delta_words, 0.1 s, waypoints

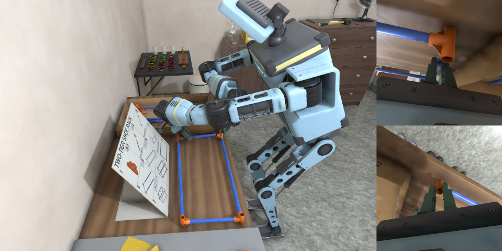R 154 718 1014, -27 96 -1, 68 19 -71, 15. L -19 737 1005, 58 81 2, -4 0 100, 11. Base. Camera 770, -2 55 83, 100 3 0

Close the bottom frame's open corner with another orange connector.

R left 5 down 1 tipaway 0 close 15 L down 1 tipaway 0 close 11 B500500500
